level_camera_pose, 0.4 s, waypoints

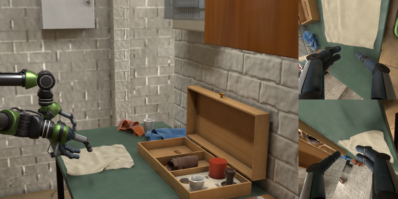R -233 481 1286, 53 68 50, -85 41 33, 37, tips 0 -27 145, 12 26 146, -12 26 147. L -340 500 1570, 60 79 9, -78 61 -16, 36, tips 0 27 146, 12 -26 147, -12 -26 147. Base. Camera 586, 0 23 97, 100 0 0
R442620572553568550415541533037t500500500i500500500m500500500 L415625643560579509422561484036t500500500i500500500m500500500 B500500500

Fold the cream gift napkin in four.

R441621571552569549458471586037t500499500 L427623643555582513429555455036t500500501i500501500
